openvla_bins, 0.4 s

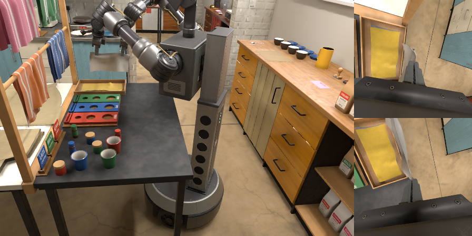R -344 -407 1606, -28 67 69, -5 -72 69, 2. L -500 -405 1586, -28 67 69, -5 -72 69, 2. Base. Camera 722, 5 -85 -52

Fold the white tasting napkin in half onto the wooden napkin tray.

127 128 127 128 128 128 5 128 129 127 128 128 128 5 128 128 127
